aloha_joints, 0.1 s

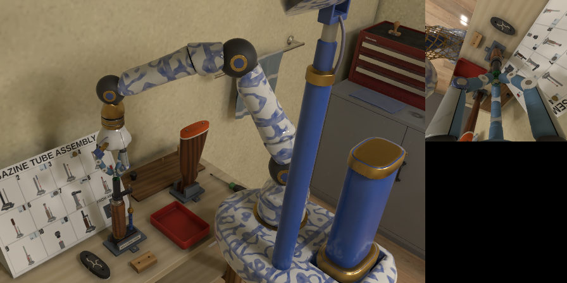R joints -28 25 19 91 -8 66 49, 413 322 291, -1 0 -100, 100 0 -1, 11, tips 0 -14 145, 12 7 145, -12 7 145. Torso joints 569. Base. Camera -488 926 1095, 56 -62 -54, -71 -70 7
[-0.487, 0.430, 0.333, 1.583, -0.144, 1.155, 0.854, 0.08, 0.000, -0.014, 0.145, 0.012, 0.007, 0.145, -0.012, 0.007, 0.145, 0.569, 0.000, 0.000, 0.000]

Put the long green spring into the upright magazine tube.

[-0.487, 0.435, 0.331, 1.622, -0.148, 1.101, 0.858, 0.00, 0.000, -0.009, 0.143, 0.006, 0.003, 0.142, -0.006, 0.003, 0.142, 0.569, 0.000, 0.000, 0.000]
